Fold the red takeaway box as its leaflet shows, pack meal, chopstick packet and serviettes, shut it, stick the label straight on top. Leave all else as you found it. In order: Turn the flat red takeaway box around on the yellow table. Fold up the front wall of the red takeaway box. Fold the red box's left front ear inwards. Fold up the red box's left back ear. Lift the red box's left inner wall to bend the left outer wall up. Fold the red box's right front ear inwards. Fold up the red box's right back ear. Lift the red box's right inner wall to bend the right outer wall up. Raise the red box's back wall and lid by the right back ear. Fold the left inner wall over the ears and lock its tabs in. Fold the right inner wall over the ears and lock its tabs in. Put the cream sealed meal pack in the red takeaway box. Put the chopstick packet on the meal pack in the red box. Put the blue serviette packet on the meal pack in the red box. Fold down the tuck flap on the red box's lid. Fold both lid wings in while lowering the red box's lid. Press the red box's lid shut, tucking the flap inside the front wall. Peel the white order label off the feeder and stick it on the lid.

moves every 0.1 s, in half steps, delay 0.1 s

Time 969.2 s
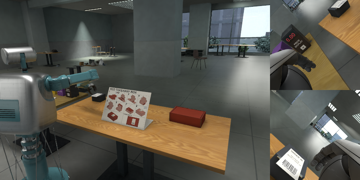C517 R382641698520591536544459580039t515520624i521574625m504574625e407578611 L256635665500600500455500411096t515509624i521398626m504397625e175597620

R492512502513500493500i500495500
R488522503522498489500i500495500m500495500
R484530504529498485500t500501500i500499500m500499500
R481534505533498482500t501509498i500495499m500497499
R479536507535498481500t500501500i500498500m500498500e465550527
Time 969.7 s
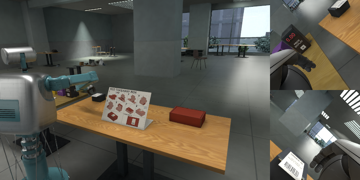C517 R380645699527583549540444573028t515525624i521569625m504569625e405584613 L256635665500600500455500411096t515509624i521398626m504397625e175597620

R481538507535498481500t501507498i500495499m500497499
R485538508535498481500t501515496i500490498m500494499
R492538508535498481500t500501500i500499500m500499500
R498536511531498484500t499493502i500504501m500501501e464570503
R506528517522498489500e471556499
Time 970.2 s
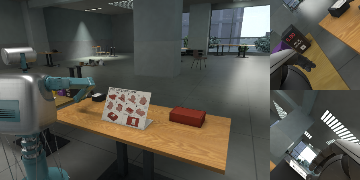C517 R376654702538558572527419552009t516538622i521560624m504564624e395599619 L256635665500600500455500411096t515509624i521398626m504397625e175597621

R514516523513500493500
R515506529
R515504529
R514502523
R510500514
